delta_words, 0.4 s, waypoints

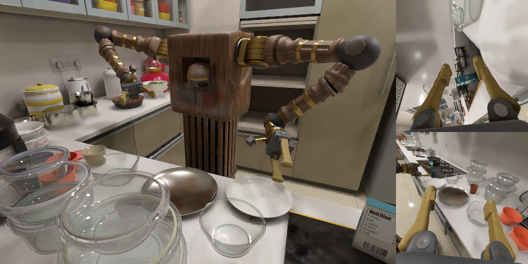R -233 178 804, 43 15 -89, -90 13 -41, 100. L 223 317 498, -18 30 -94, -14 93 33, 47. Camera 421, -1 38 93, 100 2 0

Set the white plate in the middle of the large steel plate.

R right 0 tipaway 0 L right 9 down 33 away 101 tipnear 8 cw 21 tipright 8 close 5
